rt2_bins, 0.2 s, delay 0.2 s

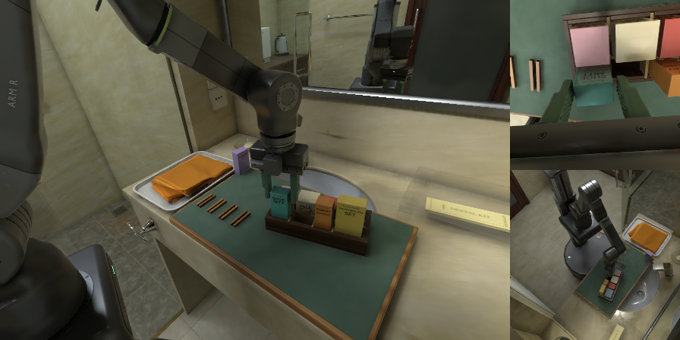R 537 -100 120, 0 -1 -100, 47 -88 0, 50. Camera 252 -449 463, 46 72 -52, 80 -59 -10

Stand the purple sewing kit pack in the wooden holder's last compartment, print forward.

0 128 130 150 128 128 127 138
